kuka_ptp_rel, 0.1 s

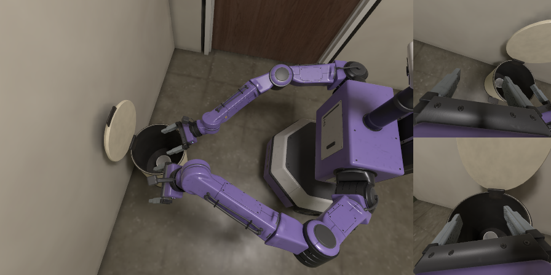R joints 89 -6 68 45 32 24 69, 760 128 397, 81 44 -38, 48 -88 0, 94. L joints 128 41 54 71 78 67 18, 717 341 561, 63 9 -77, 15 -99 0, 94. Torso joints 156. Camera 553 448 1311, 5 -38 -92, -98 -20 3

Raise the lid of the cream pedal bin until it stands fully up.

R: PTP_REL {A1 4.24, A2 2.78, A3 -0.83, A4 6.21, A5 4.85, A6 3.29, A7 -3.10}
